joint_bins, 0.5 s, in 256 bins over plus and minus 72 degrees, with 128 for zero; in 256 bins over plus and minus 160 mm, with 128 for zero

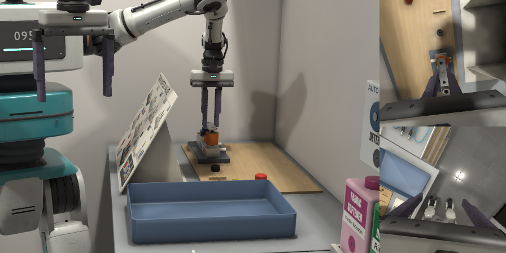R joints 116 6 -91 76 115 -97 72, 440 24 332, 0 0 -100, 0 -100 0, 128. L joints 123 40 92 113 74 59 11, 24 609 121, 0 0 -100, -35 -94 0, 26. Torso joints 383. Base. Camera 1617 -382 566, -84 48 -24, 49 87 2

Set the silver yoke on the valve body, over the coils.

128 128 128 128 128 128 128 255 128 130 131 127 130 125 127 81 128 128 128 128
